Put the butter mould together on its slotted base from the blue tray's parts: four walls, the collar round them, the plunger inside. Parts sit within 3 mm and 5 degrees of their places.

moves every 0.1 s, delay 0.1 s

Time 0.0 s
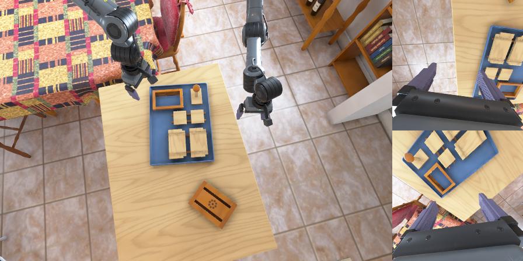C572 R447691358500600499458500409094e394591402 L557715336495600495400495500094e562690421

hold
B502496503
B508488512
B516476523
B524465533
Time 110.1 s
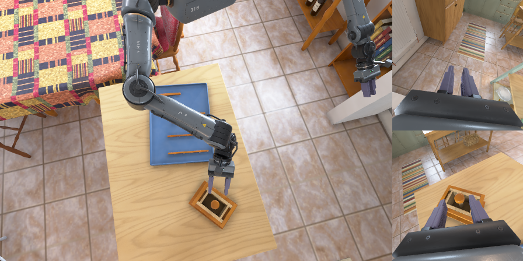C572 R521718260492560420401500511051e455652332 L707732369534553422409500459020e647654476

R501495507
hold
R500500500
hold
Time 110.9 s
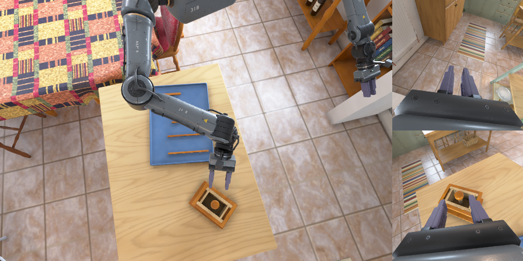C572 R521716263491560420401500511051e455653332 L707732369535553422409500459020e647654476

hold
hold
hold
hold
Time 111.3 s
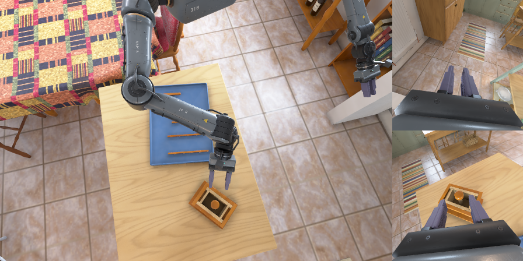C572 R521716263491560420401500511051e455653332 L707732369535553422409500459020e647654476

done
